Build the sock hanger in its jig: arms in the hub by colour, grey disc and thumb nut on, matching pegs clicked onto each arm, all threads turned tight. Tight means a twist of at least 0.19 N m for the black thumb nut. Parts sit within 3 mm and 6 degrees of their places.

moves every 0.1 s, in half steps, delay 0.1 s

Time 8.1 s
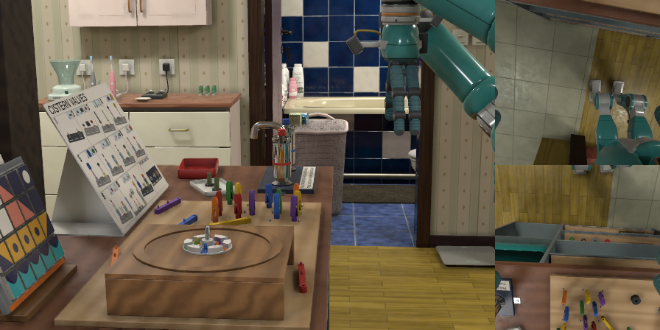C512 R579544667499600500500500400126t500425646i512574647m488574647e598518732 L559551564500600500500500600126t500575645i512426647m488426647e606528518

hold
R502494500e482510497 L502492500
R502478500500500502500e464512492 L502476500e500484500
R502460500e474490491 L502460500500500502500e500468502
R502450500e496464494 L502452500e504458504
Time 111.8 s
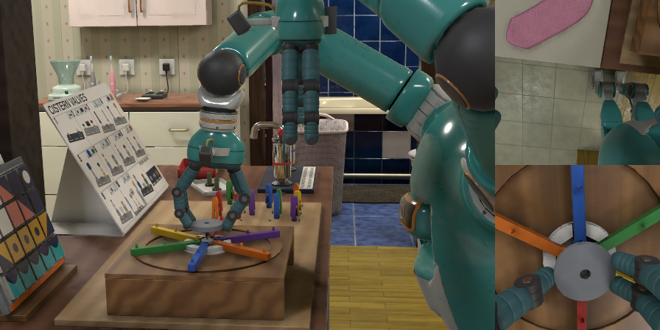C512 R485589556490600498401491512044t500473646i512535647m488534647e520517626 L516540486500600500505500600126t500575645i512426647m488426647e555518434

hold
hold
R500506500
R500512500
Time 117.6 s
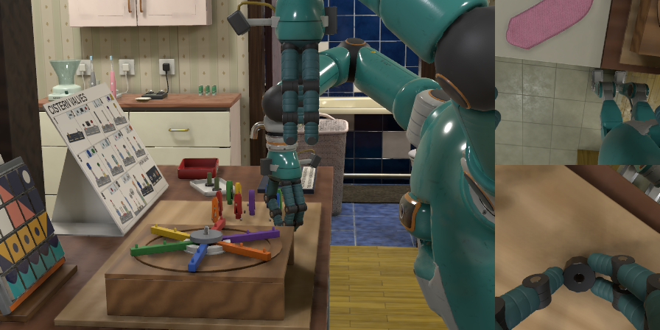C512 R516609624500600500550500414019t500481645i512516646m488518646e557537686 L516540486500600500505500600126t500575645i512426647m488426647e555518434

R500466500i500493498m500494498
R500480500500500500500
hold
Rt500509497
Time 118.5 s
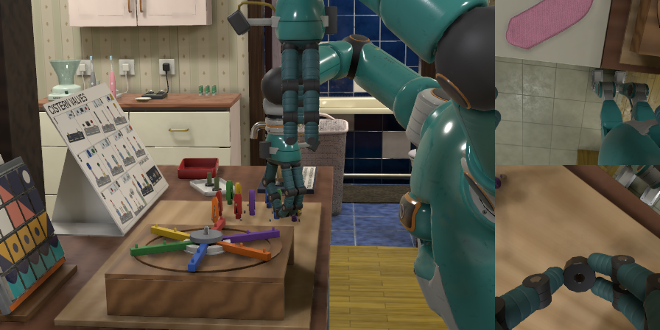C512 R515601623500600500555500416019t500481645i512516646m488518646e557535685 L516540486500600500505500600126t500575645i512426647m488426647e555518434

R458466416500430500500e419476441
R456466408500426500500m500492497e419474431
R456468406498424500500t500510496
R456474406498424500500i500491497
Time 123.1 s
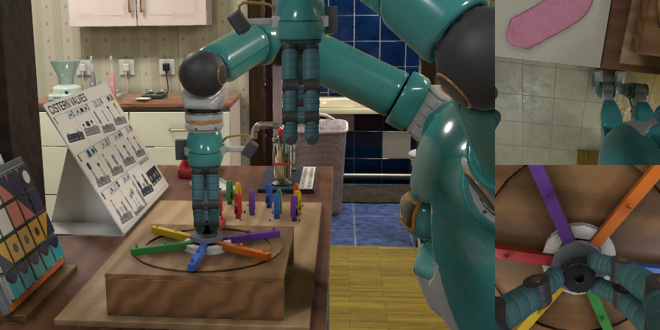C512 R484590557500600500493500400019t500481645i512516646m488518646e517522624 L516540486500600500505500600126t500575645i512426647m488426647e555518434

R502502498500618500500e513474485
R502502498502618500500
R500500498502618500500e515472479
R500500496500616500500
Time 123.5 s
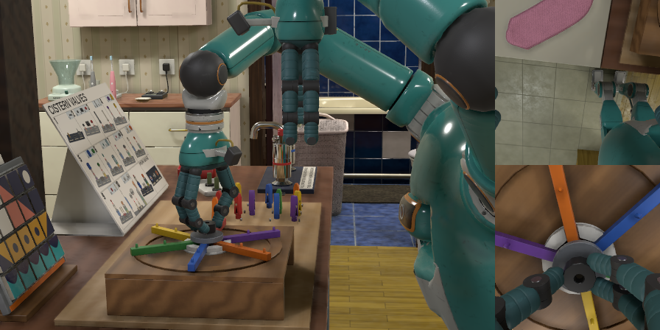C512 R484590556500600500419500441019t500481645i512516646m488518646e520517621 L516540486500600500505500600126t500575645i512426647m488426647e555518434

R500502496500616502500e517472479
R500500498500616502500
R498500498500614500500
R498502498500610500500e507490488
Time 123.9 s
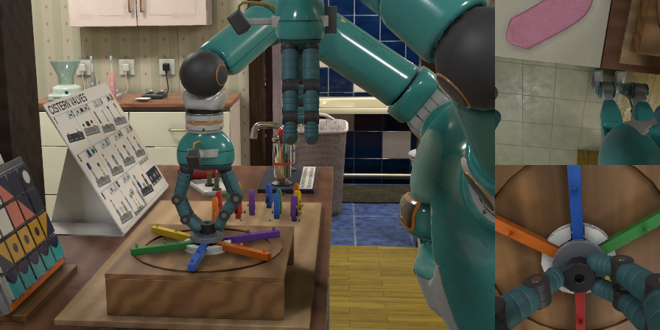C512 R484590556500600500403500524019t500481645i512516646m488518646e523511617 L516539486500600500505500600126t500575645i512426647m488426647e555518434

R498500498500610500500e502498496
R498500498500612500500e498504500
R496502498500612500500e500500498
R496500498500600502500e498502498
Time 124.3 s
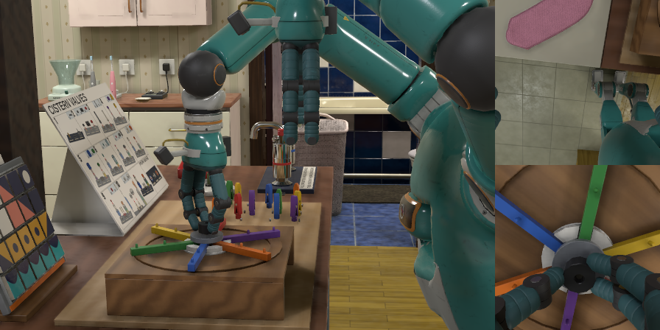C512 R483590556500600500451500587019t500481645i512516646m488518646e524510615 L516540486500600500505500600126t500575645i512426647m488426647e555518434

R498500500500582502500
R498502500500552500500
R498500498500522500500
hold
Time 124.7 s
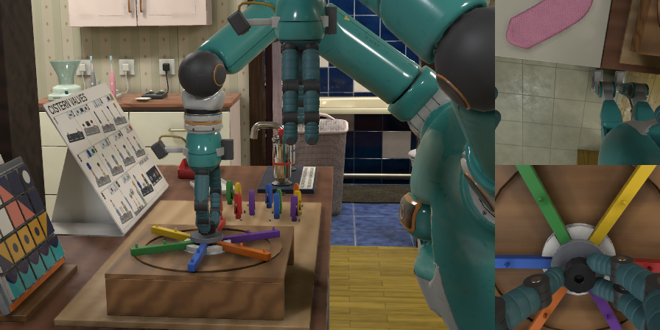C512 R483590556500600500508500600018t500482645i512516646m488518646e524509615 L516540486500600500505500600126t500575645i512426647m488426647e555518434

R498500500500500500500
Rt500509497i500493498m500493498
Rt500504499i500497499m500497499
Rt500499500i500501500m500501500
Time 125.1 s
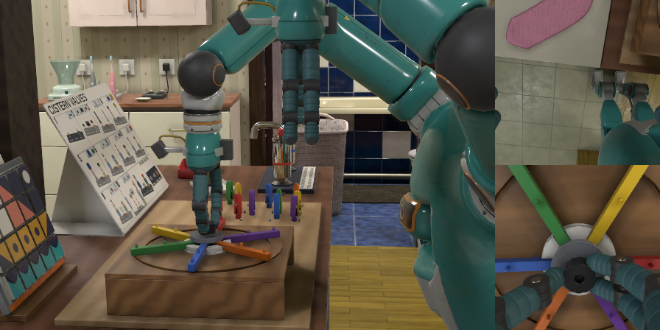C512 R483590556500600500511500599019t500482645i512516647m488518646e524509615 L516540486500600500505500600126t500575645i512426647m488426647e555518434

Rt500498500i500502500m500502500
R500498498t500497500i500503500m500503500
R500498498500480500500t500496500i500503500m500503500
R502498498500452500500t500498500i500503500
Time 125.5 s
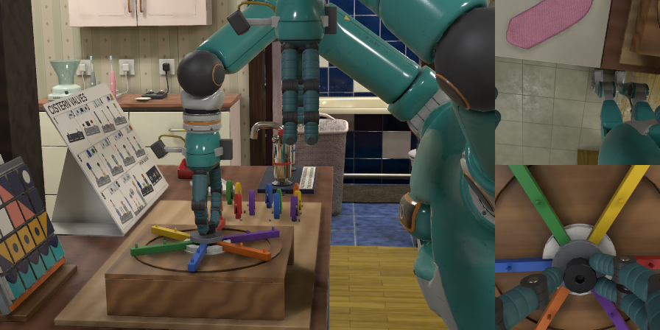C512 R483590556500600500509500600024t500479645i512519647m488522646e524509615 L516540486500600500505500600126t500575645i512426647m488426647e555518434

R502500500500422500500
R502500500500400498500t500499500i500503500
R502500500500390498500e485524517
R502500502500388500500i500502500
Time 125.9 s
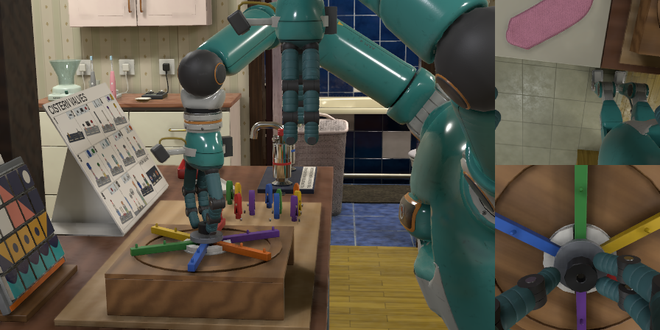C512 R483589555500600500450500586029t500477645i512522647m488523646e521514618 L516540486500600500505500600126t500575645i512426647m488426647e555518434

R504500502500386500500t500499500
R504502502500386500500e487524515
R502502502500386500500
R500500502500386500500e488522511
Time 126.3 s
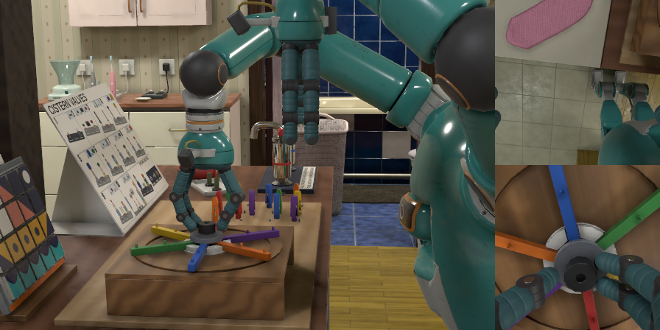C512 R484589556500600500402500520030t500476645i512523647m488523646e518519621 L516540486500600500505500600126t500575645i512426647m488426647e555518434

R500500504500386498500
R500500502500386498500e492518510
R500500502500386500500
R500500502500386500500
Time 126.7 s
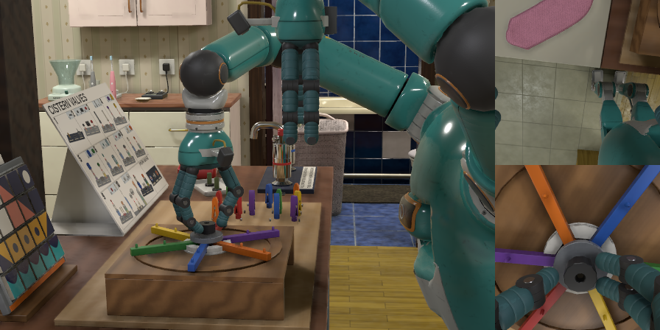C512 R484589556500600500420500440030t500476645i512523647m488523646e516523624 L516540486500600501505500600126t500575645i512426647m488426647e555518434

R498500504500386498500e490522506
R496500504500386498500
R498500502500386500500
R498502500500386500500e492522504
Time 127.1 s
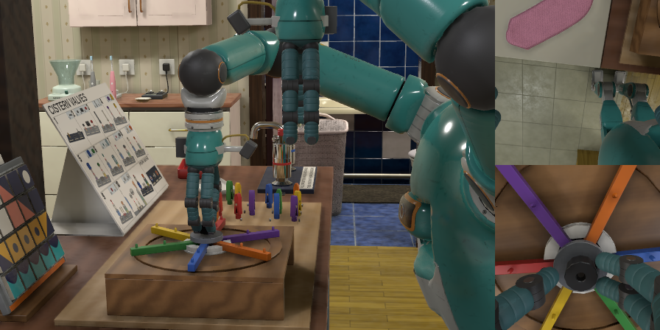C512 R484589557500600500492500400030t500476645i512523647m488523646e514528626 L516540486500600501505500600126t500575645i512426647m488426647e555518434

R496500500500384500500
R498500498500386500500e494516500
R498500498500386500500
R498500498500386500500e494514494
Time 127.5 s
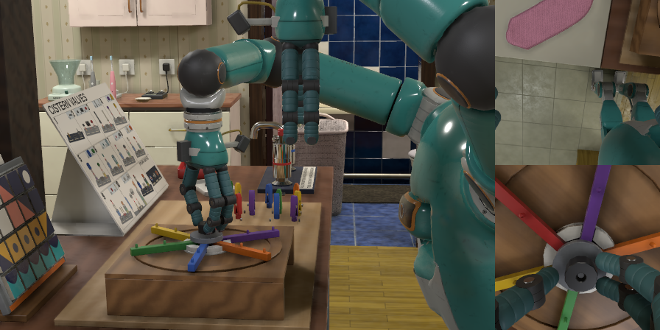C512 R483589557500600500569500428030t500476645i512523647m488523646e512533626 L516539486500600501505500600126t500575645i512426647m488426647e555518434

R498502498500398500500
R500500498502418500500
R500498498500448500500
hold
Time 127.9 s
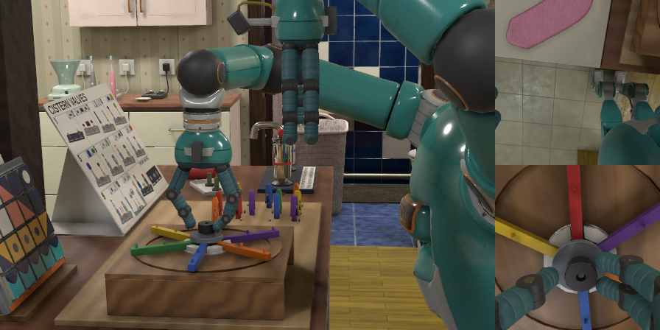C512 R483589556500600500599500488030t500476645i512523647m488523646e511536626 L516539486500600501505499600126t500575645i512426647m488426647e555518434

R498500502500496500500
hold
R500500500
Rt500501500i500498500m500499500
Rt500504500i500495500m500496500
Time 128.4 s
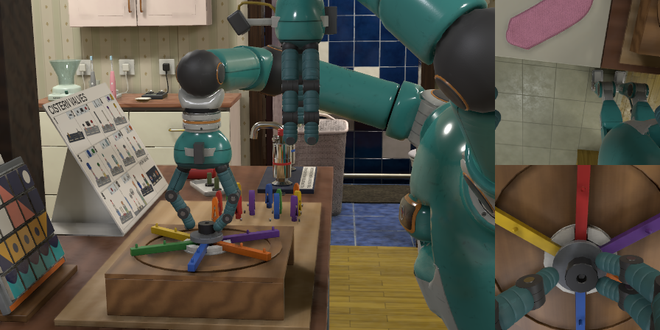C512 R483589557500600500600500492030t500476645i512523647m488523646e511537626 L516540486500600500505500600126t500575645i512426647m488426647e555518434

R502502498i500495500
Rt500504500i500495500m500496500
Rt500504500i500496500m500501500
R500502500500520500500t500504500i500499500e502494500
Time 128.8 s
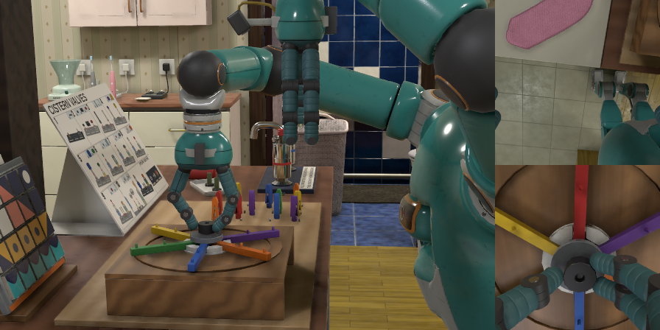C512 R483589556500600500600500492022t500480645i512518647m488520647e511537626 L516540486500600500505500600126t500575645i512426647m488426647e555518434

R500502500500548500500t500502499i500497499m500497499
R502502502500578500500t500505498i500494498m500493499
R502502502500600500500t500509496i500491496m500490497e506484504
R502500500500612500500t500508497i500492497m500493498
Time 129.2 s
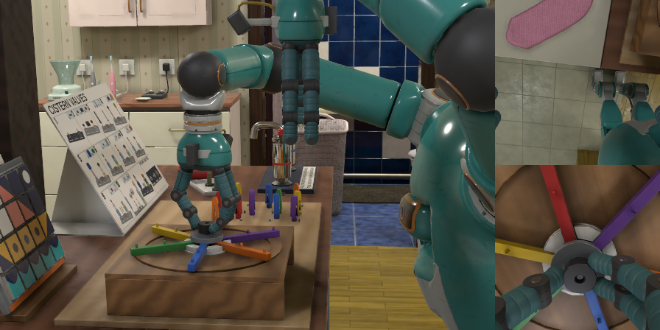C512 R483590557500600500588500452019t500482645i512516646m488519646e511536626 L516540486500600500505500600126t500575645i512426647m488426647e555518434

R502500500500614502500t500505498i500495498m500496499e508476498
R502502500500614502500i500496499
R502500500500614500500
R502500500500614500500e508480498
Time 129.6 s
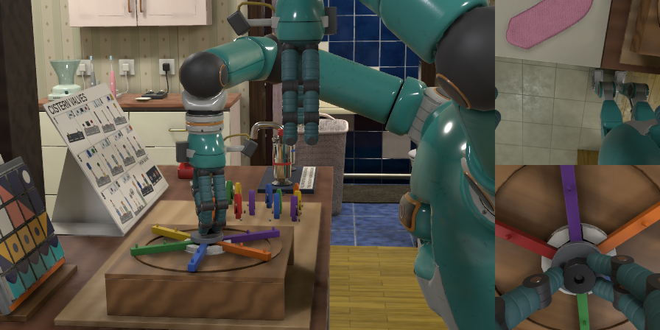C512 R484590556499600500523500403019t500481645i512516646m488518646e513531626 L516540486500600500505500600126t500575645i512426647m488426647e555518434

R502500500500614500500
R502500498500616500500e510476494
R502500498500616500500
R502500498500614502500t500506498
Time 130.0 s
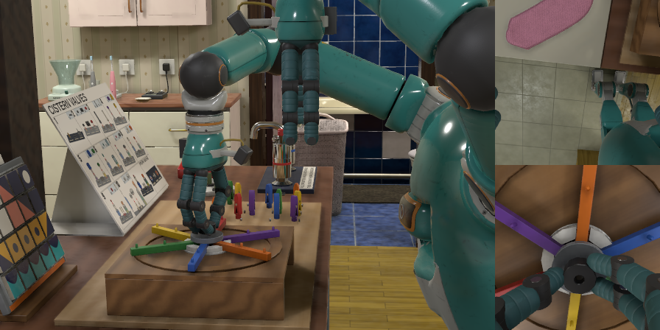C512 R484590556500600500442500419019t500482645i512516646m488519646e515527625 L516540486500600500505500600126t500575645i512426647m488426647e555518434

R502500498500614502500m500495499e512474491
R500500498500614500500m500496499
R500500496500614500500e509478486
R500500496500614500500t500505498
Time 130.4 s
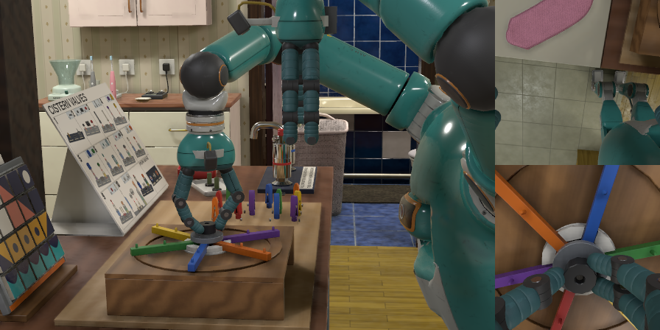C512 R484590556500600500401500490019t500482645i512516646m488519646e517522623 L516540486500600500505500600126t500575645i512426647m488426647e555518434

R500500498500614500500e513474485
R498500498500614500500
R498498498500614502500e515472483
R498500498500614502500
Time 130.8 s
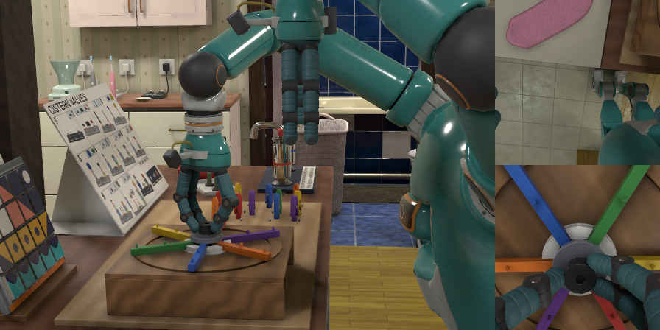C512 R484590556500600500426500567019t500482644i512516646m488519646e519517620 L516540486500600500505500600126t500575645i512426647m488426647e555518434

R498500498500614500500e515476483
R498500500500602500500
R498498498500582500500t500506498i500495498m500494498
R498498498500552500500
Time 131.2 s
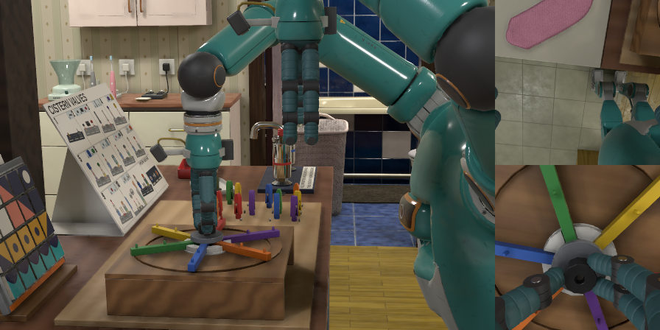C512 R483590556500600500495500600019t500482644i512516646m488519646e522512617 L516540486500600500505500600126t500575645i512426647m488426647e555518434

R500500500500522500500t500505499m500495499
R500500500i500496499
hold
Rm500495498
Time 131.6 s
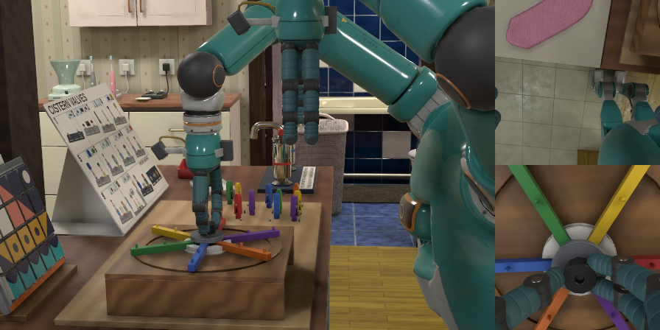C512 R483590556500600500511500599019t500482645i512516646m488519647e523511616 L516540486500600500505500600126t500575645i512426647m488426647e555518434

Rt500504498
Rt500502499i500498499m500498499
R500498498t500499500i500501500m500501500
Rt500498500i500502500m500502500
Rt500497500i500503500m500503500
R500498500500480500500t500496500i500504500m500504500e502498500
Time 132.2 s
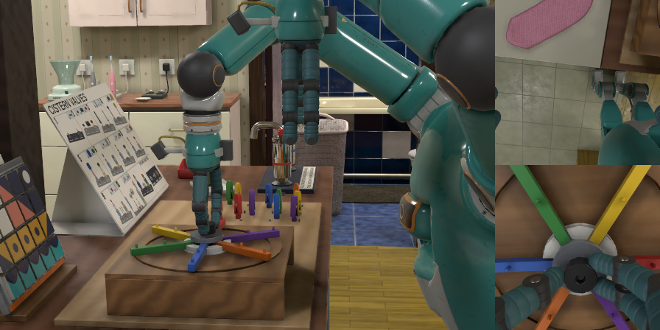C512 R483590555500600500511500599022t500481645i512518647m488520646e523511616 L516540486500600500505500600126t500575645i512426647m488426647e555518434

R500498500500450500500
R502498500500420500500
R502500502500398500500t500499500i500502500m500500501e487520519
R502502502500388500500t500499500m500499500
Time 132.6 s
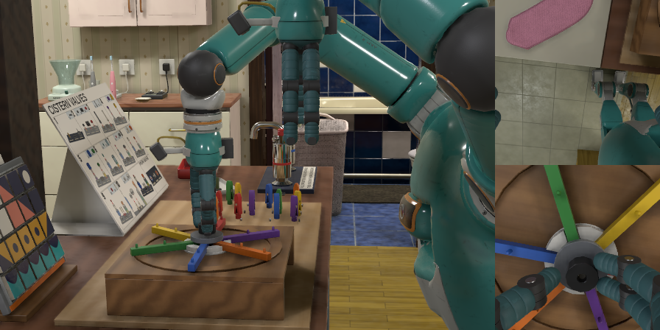C512 R483589555500600500477500597029t500477645i512522647m488524647e522513617 L516540486500600501505499600126t500575645i512426647m488426647e555518434

R504500502500384498500m500499500
R504500502500384498500t500499501i500501500e487524517
R502500502500384500500
R502500502500384500500e489522513
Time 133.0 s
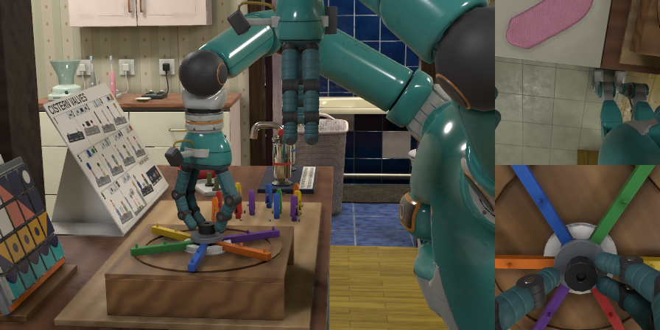C512 R484589556500600500412500548030t500476645i512523647m488524647e519518621 L516540486500600500505500600126t500575645i512426647m488426647e555518434

R500502502500384498500
R500500502500384498500e488524511
R498502502500382500500
R500500502500382500500e492520510
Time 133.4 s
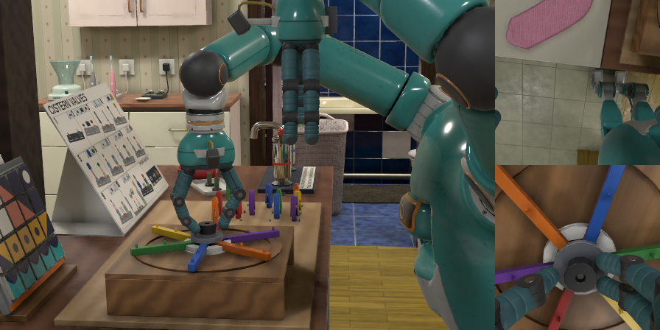C512 R484589556500600500407500464031t500476646i512523647m488524647e516523624 L516540486500600501505500600126t500575645i512426647m488426647e555518434

R500502504500384498500
R498500502500384498500e492520506
R496500502500384500500
R498498500500382500500e492518500
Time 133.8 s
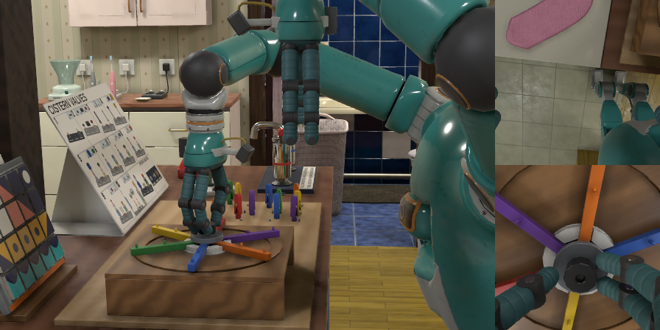C512 R484590557500600500467500406031t500476646i512523647m488524647e514528625 L516540486500600501505499600126t500575645i512426647m488426647e555518434

R498500500500384498500
R498500500500384498500e494516500
R498502500500382500500
R498500498500382500500
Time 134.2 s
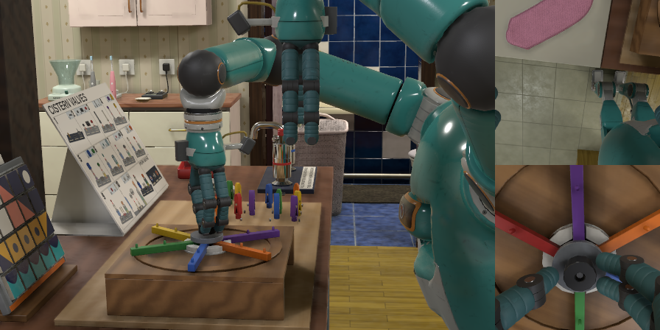C512 R483589557500600500550500413031t500476646i512523647m488524647e513532626 L516540486500600500505500600126t500575645i512426647m488426647e555518434

R498502498500384498500e494518498
R498500498500398500500
R500500498500416500500
R500500498500448500500
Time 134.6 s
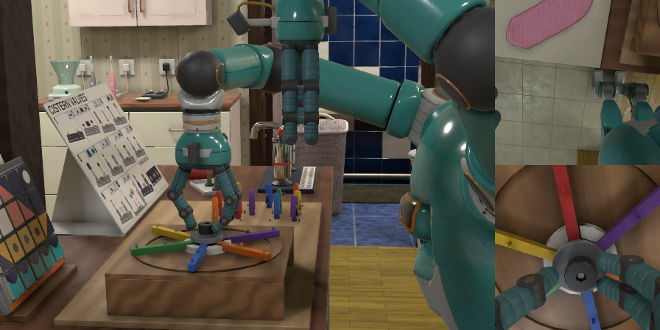C512 R483589556500600500598500478031t500476646i512523647m488524647e511536626 L516540486500600500505500600126t500575645i512426647m488426647e555518434

R500500500500478500500
R500500500
hold
Rt500503500i500498500m500498500
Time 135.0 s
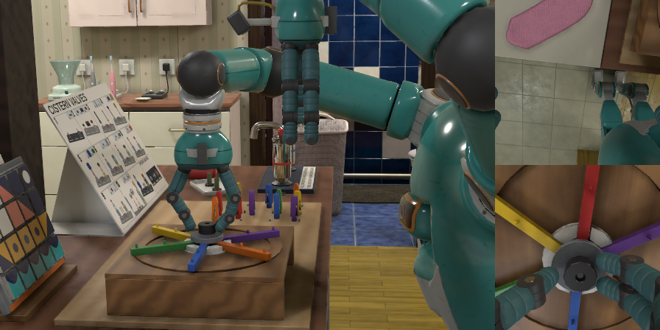C512 R483589556500600500600500502031t500476646i512523647m488524647e511537626 L516540486500600501505500600126t500575645i512426647m488426647e555518434

Rt500506500i500495500m500494500
R500502500i500495500
Rt500506500i500495500m500494500
R500502500t500501500i500499500m500498500
R500504502500520500500t500504498i500498499m500496498
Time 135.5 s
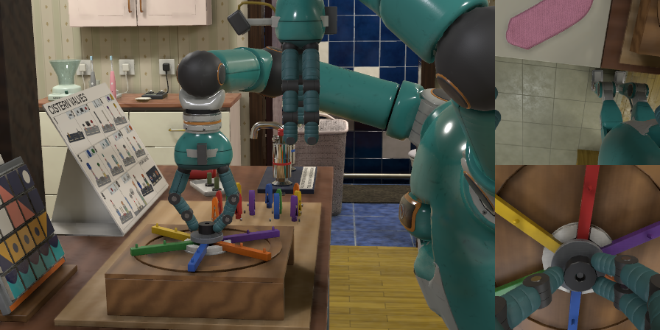C512 R483590556500600500600500502021t500481646i512519647m488520647e511537626 L516540486500600500505500600126t500575645i512426647m488426647e555518434

R500504502500550500500t500507497i500495498m500494498e504490504
R500502502500580500500t500508497m500493498
R502500502500602500500t500508497i500495498
R502502502500612500500i500495499e506482500
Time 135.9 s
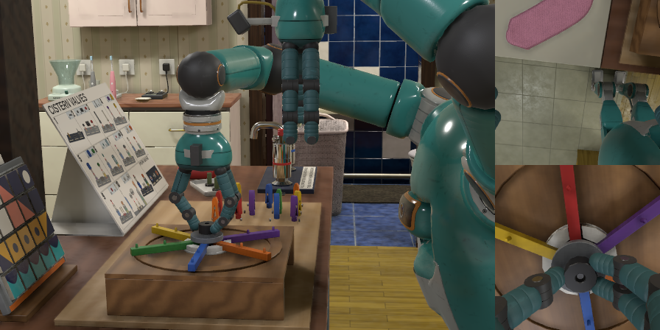C512 R483590556500600500595500469019t500482645i512518646m488518647e511536626 L516539486500600501505499600126t500575645i512426647m488426647e556517434

R502500500500616502500i500496499
R504500500502618502500i500495499
R504500500500616500500t500509497i500494498m500493497e508478498
R502500498500616500500t500510496i500493498m500492497
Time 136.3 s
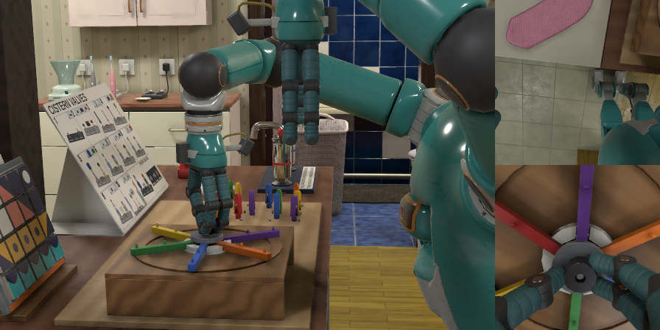C512 R483590557500600500539500408018t500483645i512518646m488518647e513532626 L516540486500600500505500600126t500575645i512426647m488426647e555518434

R504500498500616500500i500494498
R502500498500616502500t500510497e508478494
R502500498500618502500t500510496i500494498
R502500496500618500500e510476492
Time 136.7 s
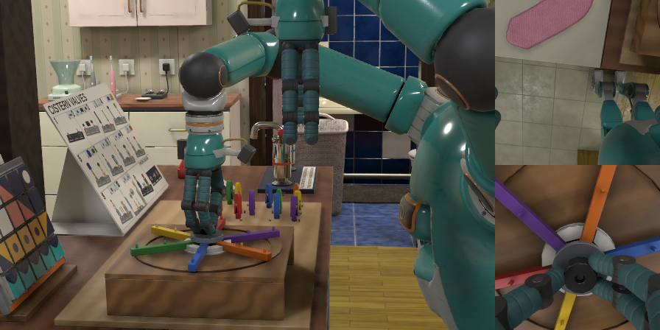C512 R484590557500600500456500410018t500483645i512517646m488518646e514528625 L516539486500600500505500600126t500575645i512426647m488426647e555518434

R502500498500618500500t500509497i500495499m500493498
R500500496500616502500t500510496i500494498m500492497e512474489
R500500496500616502500
R500500496500618500500e511476487
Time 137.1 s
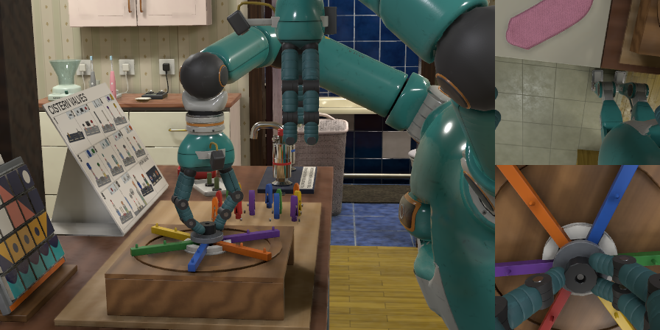C512 R484590556500600500403500475018t500483645i512517646m488518646e516523623 L516540486500600500505500600126t500575645i512426647m488426647e555518434

R498500498500618500500
R498500498500616502500e513474485
R498500498500616502500t500509497m500492498
R498500498500616500500e515474483
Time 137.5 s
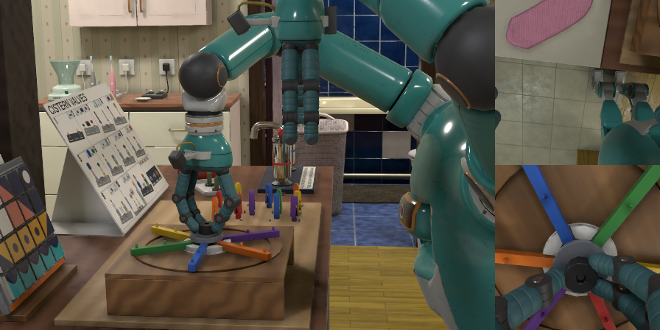C512 R484590556500600500418500558018t500483645i512517646m488518646e519518620 L516540486500600500505500600126t500575645i512426647m488426647e555518434

R496500498500616500500t500508497i500495498m500493498
R496498498500604502500t500509497i500494498m500492497
R498500500500584502500i500493498m500491497e513480485
R498500500500552500500t500508498i500494499m500493498
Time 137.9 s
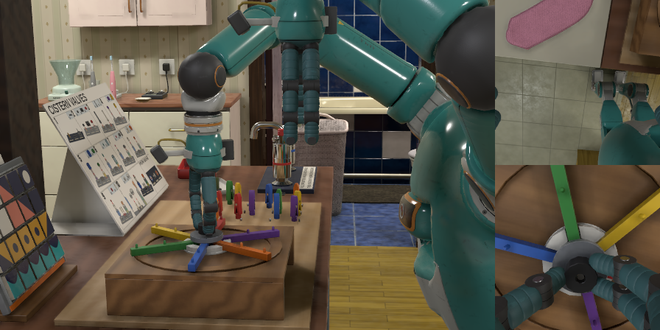C512 R483590555500600500487500599018t500483645i512518646m488518646e522513617 L516540486500600500505500600126t500575645i512426647m488426647e555518434

R500500500500522500500i500495499
Rt500506498m500494498
hold
hold
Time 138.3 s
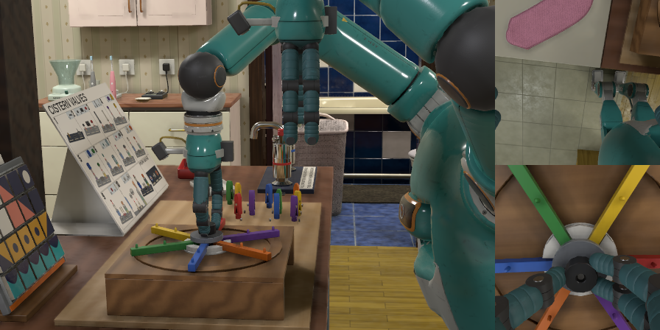C512 R483590555500600500511500599018t500483645i512518646m488518647e523511616 L516540486500600500505500600126t500575645i512426647m488426647e555518434

R498498500i500496499
Rt500503499i500498499m500497499
R500498500t500499500i500501500m500501500
R500498500500496500500t500498500i500502500m500502500
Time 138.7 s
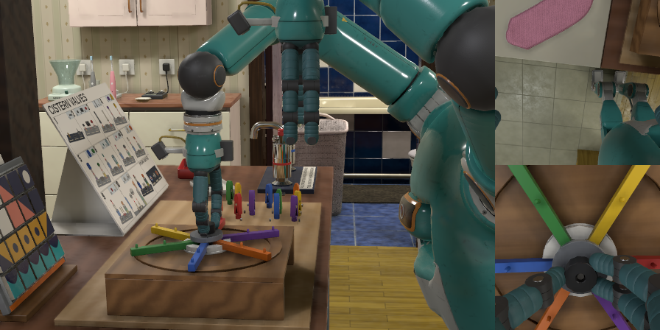C512 R483590555500600500511500599019t500483645i512518646m488518647e523511616 L516540486500600500505500600126t500575645i512426647m488426647e555518434

R500498500500472500500t500497500i500503500m500503500
R502498500500444500500t500496500i500504500m500504500
R502500500500418498500t500495500i500504500m500505500e489518513
R502502500500400498500i500502500m500503500
